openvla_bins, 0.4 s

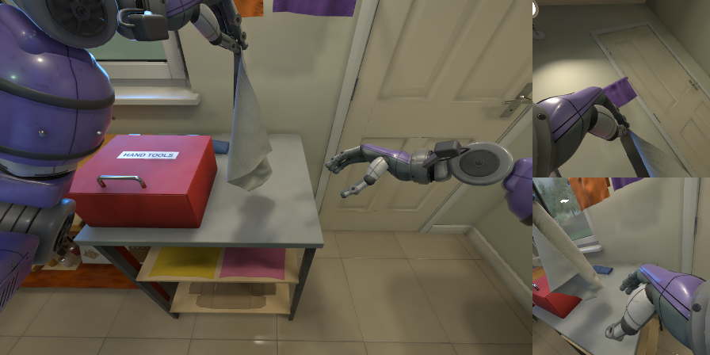R 166 1 458, -76 52 39, -13 -71 69, 73, tips 15 4 125, 21 92 125, 4 92 125, -12 90 121. L -49 -226 342, 40 14 91, -41 91 4, 0, tips 14 -43 124, 22 -51 126, 2 -47 125, -13 -47 122. Base. Head 0 42. Camera 1343, 0 -74 -67

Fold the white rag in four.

116 114 125 118 98 150 151 128 130 127 128 124 128 128 124 128 128 126 128 128 128 128 128 154 151 0 128 128 128 128 128 128 128 128 128 128 128 128 128 128 128 128 128
